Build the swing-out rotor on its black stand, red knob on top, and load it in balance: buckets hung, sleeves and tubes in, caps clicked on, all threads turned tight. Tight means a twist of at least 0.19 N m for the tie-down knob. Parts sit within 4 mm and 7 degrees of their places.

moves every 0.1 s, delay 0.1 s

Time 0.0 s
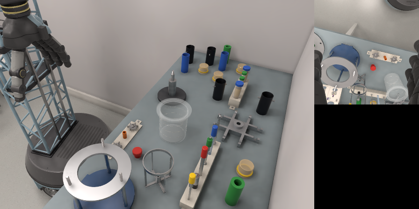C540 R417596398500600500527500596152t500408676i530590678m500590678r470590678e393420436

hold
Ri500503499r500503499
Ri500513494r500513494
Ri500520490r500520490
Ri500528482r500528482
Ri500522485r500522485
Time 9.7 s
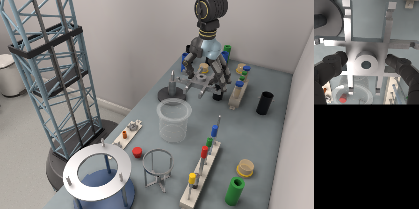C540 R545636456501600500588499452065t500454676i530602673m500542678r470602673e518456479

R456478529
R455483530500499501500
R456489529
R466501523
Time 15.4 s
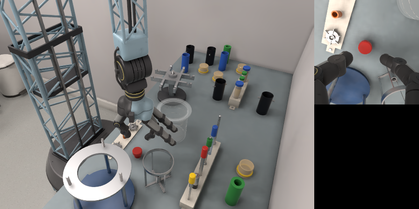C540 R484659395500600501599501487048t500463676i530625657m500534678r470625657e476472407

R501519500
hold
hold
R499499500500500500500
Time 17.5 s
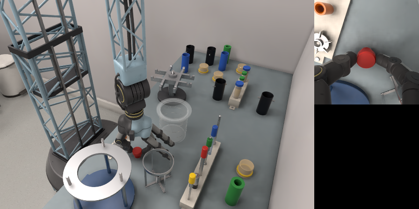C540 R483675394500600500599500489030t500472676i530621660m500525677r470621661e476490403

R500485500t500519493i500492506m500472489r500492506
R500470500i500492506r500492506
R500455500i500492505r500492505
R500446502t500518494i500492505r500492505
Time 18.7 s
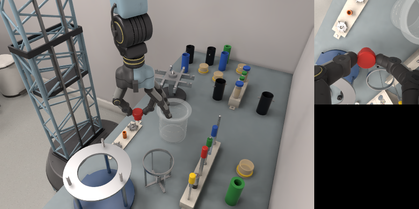C540 R486630400500600500599500513029t500472675i530599675m500525677r470599675e473448416

R511496527500480501500e514495515
R512499528500480500500e516497516
R512499530500479500500e517498517
R512499531500479500500e518498519
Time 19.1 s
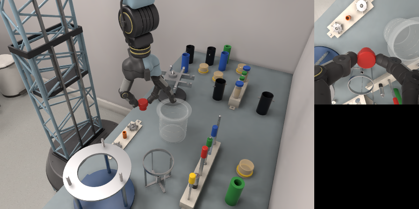C540 R490629411500600500592500540029t500472675i530598675m500525677r470598675e478445421

R512500530500480500500
R511500529501480500500
R511500528501480500500
R511500527500480500500
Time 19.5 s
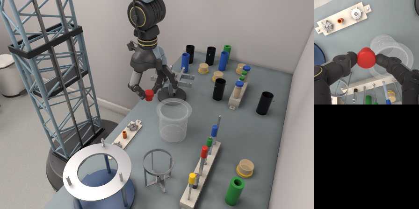C540 R495629423500600501576500565029t500472675i530598675m500525677r470598675e485444429

R511500528500481500500
R512499529500481500500
R511499528500480500500
R511500528500480500500
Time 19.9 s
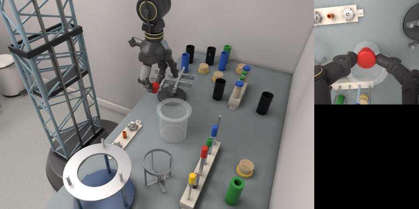C540 R501629436500600500552500586029t500472675i530598675m500525677r470598675e495444441

R511500528500480500500
R511500528500480500500
R511500528500480500500
R511500528500481500500
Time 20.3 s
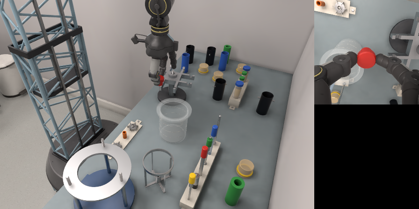C540 R505629446500600500528500596029t500472675i530598675m500525677r470598675e500444449

R511500528500481500500
R511500528500480500500
R511499528500480500500
R511499528500480500500
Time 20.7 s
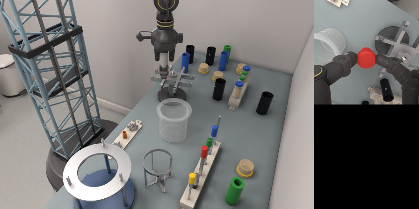C540 R509629457500600500500500600029t500472675i530598675m500525677r470598675e506444461

R511500528500481500500
R511500528500481500500
R511500528500480500500
R511500528500480500500
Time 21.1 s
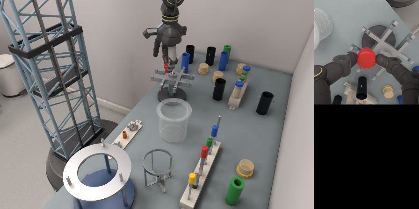C540 R515629471499600499469500595029t500472675i530598675m500525677r470598675e512444476

R511502527501481500500
R511504526501482500500
R509510520500487500500
R506514515500492500500
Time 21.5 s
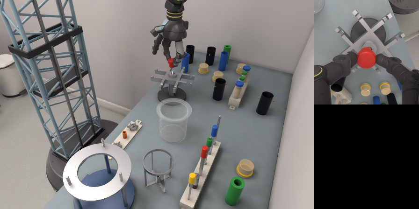C540 R519630480499600500448500585029t500472675i530598675m500525677r470598675e514445483

R503511508
hold
hold
hold
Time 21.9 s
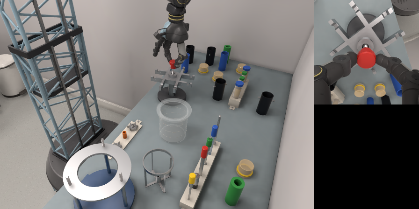C540 R520634483499600500444500583029t500472675i530598675m500525677r470598675e517449488

R500507498501500500500
R500513497502500501500
R499515496
R500512498
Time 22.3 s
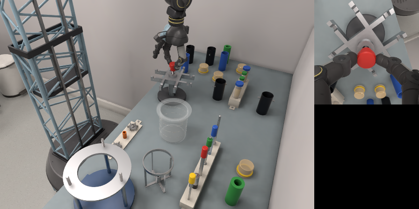C540 R520637482498600501444498583029t500472675i530598675m500525677r470598675e517451485

R500508501
hold
hold
hold
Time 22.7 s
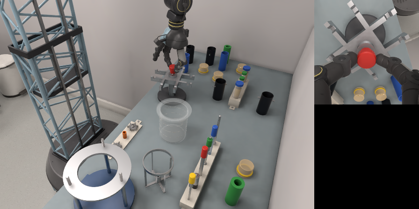C540 R520640482498600502444498583029t500473675i530598675m500525677r470598675e519454484

R500500500500523500500
R500501500499545501500
R500501500499556501500
R500500500499557501500
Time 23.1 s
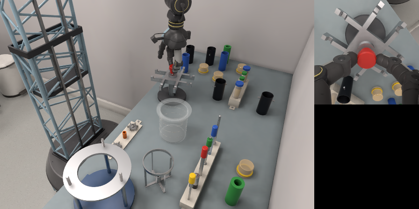C540 R520640482498600502481498598029t500473675i530598675m500525677r470598675e519454483

R501501499499557501500
R501501499499557501500
R501500499500556501500
R501501499500557501500
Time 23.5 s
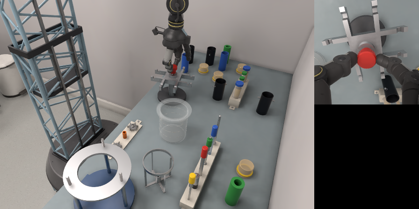C540 R520640483499600502559499581029t500473675i530598675m500525677r470598675e518454481

R501501498499557502500
R501500498499557502500
R501501498499556501500
R501501498499556501500
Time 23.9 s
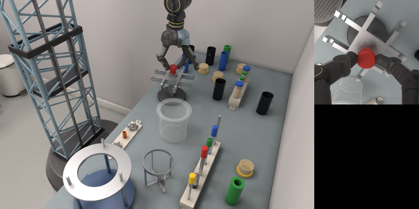C540 R520640483499600502599501513029t500472675i530598675m500525677r470598675e517455478

R500500498499556502500e498501491
R500501498499557502500
R500501498499560502500
R500500497499560501500
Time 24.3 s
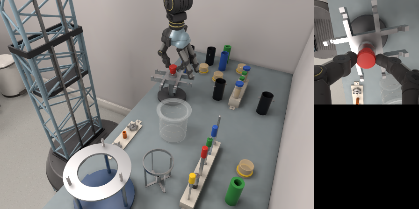C540 R520640482499600502578502438029t500472676i530598675m500524677r470598675e516455473

R499501498499557501500
R499501498500556501500t500519493i500499500m500474490r500499500
R499500498500556501500
R499501498500556501500
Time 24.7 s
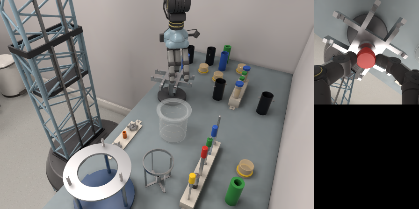C540 R520640482499600502509502400029t500472676i530597676m500524677r470597676e514456464

R499501499500555502500i500498501r500498501
R499500499500553501500
R499501499500551501500
R499500499500549501500
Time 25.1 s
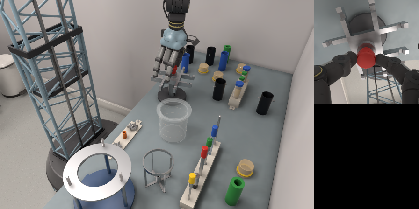C540 R520640482499600501436500423029t500472676i530595676m500524677r470595676e507461446

R500500500500548501500
R500501500499548501500
R500500500499547501500
R500500500499547501500
